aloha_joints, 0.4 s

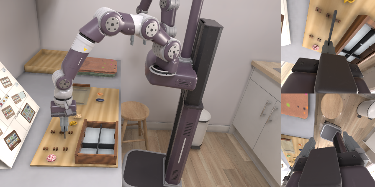R joints 47 4 17 131 0 29 8, 236 -378 1076, 0 0 -100, -83 -56 0, 94. L joints 35 54 18 77 1 30 -101, 442 453 900, 2 0 -100, -91 -42 -2, 3. Torso joints 802. Base. Camera 118 1144 1488, 3 -88 -47, -99 -10 12
[0.610, 0.937, 0.310, 1.348, 0.021, 0.529, -1.764, 0.03, 0.826, 0.063, 0.295, 2.286, 0.005, 0.497, 0.145, 1.00, 0.802, 0.000, 0.000, 0.000]

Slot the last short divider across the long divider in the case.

[0.651, 0.726, 0.447, 1.631, 0.018, 0.328, -1.239, 0.00, 0.825, 0.063, 0.295, 2.285, 0.006, 0.498, 0.145, 1.00, 0.802, 0.000, 0.000, 0.000]
